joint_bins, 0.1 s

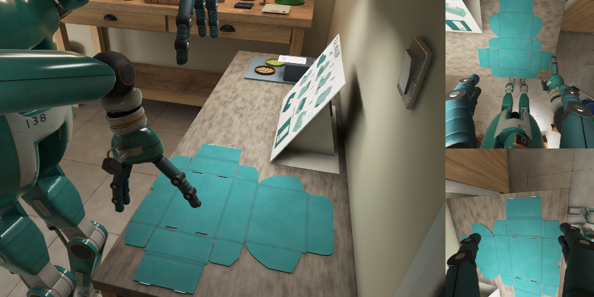R joints 103 60 -91 114 -99 75 79, 470 -158 952, 26 -8 -96, -97 0 -26, 126, tips 0 -75 146, 12 74 147, -12 74 147. L joints 124 27 -73 51 -71 108 -34, 507 -14 1203, 0 0 -100, 0 -100 0, 126, tips 0 75 145, 12 -74 147, -12 -74 147. Torso joints 475. Base. Camera 687 -574 1383, -18 80 -57, 97 24 2

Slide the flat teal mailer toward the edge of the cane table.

129 122 125 112 130 124 118 230 128 135 128 128 122 128 128 122 128 122 135 126 140 126 121 144 230 128 121 128 128 135 128 128 135 128 128 128 128 128
